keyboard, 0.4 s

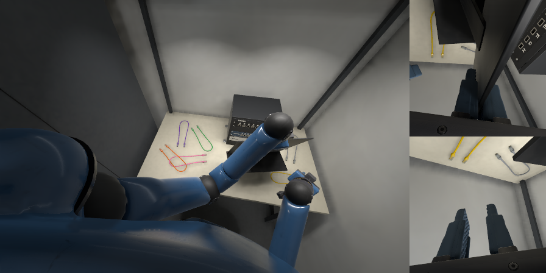R 445 624 226, 64 62 45, -57 0 82, 26. L 306 501 336, 44 84 32, -5 -33 94, 8. Base. Camera 863, 0 81 59, 100 0 0

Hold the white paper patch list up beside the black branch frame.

R> d1 f2 s2 k1 j1 L> d42 r74 w12 e2 l1 x8
